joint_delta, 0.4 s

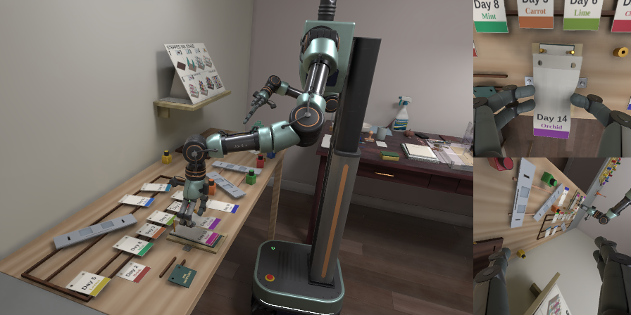R joints -30 13 139 61 -72 -90, 330 -74 252, 36 79 -50, -34 61 72, 126, tips 0 -75 146, 12 74 147, -12 74 147. L joints 0 50 74 48 -79 67, 399 582 67, 1 5 -100, -19 -98 -5, 48, tips 0 34 131, 12 -31 130, -12 -31 130. Torso joints 833. Base. Camera 157 1341 615, 15 -91 -39, -98 -18 5

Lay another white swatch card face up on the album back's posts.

R499499501499500499500t500500500i500500500m500500500 L555450463413472487497t500499500i500501500m500501500
